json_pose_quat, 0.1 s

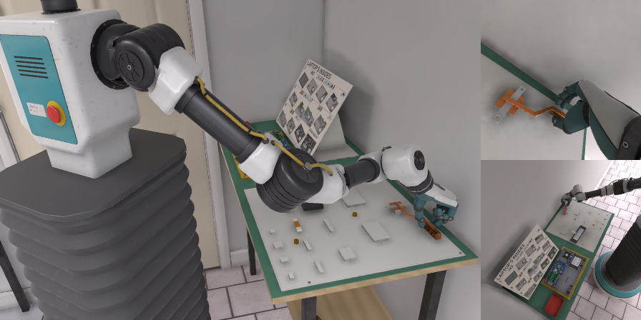R 397 -662 26, 0 0 -100, 64 -77 0, 22, tips 15 28 125, 24 65 125, 6 66 125, -10 40 66, -22 39 59. Base. Camera -504 -669 642, 76 46 -46, 49 -87 -7
{"arm": {"position": [0.397, -0.662, 0.026], "rotation": [0.001, -0.940, -0.342, -0.002], "gripper": 0.022, "thumb": [0.015, 0.028, 0.125], "index": [0.024, 0.065, 0.125], "middle": [0.006, 0.066, 0.125], "ring": [-0.010, 0.040, 0.066], "little": [-0.022, 0.039, 0.059]}, "base": [0.000, 0.000, 0.000]}

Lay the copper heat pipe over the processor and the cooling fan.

{"arm": {"position": [0.398, -0.661, 0.023], "rotation": [0.000, -0.940, -0.341, -0.002], "index": [0.024, 0.066, 0.125], "ring": [-0.010, 0.041, 0.067], "little": [-0.021, 0.039, 0.059]}}
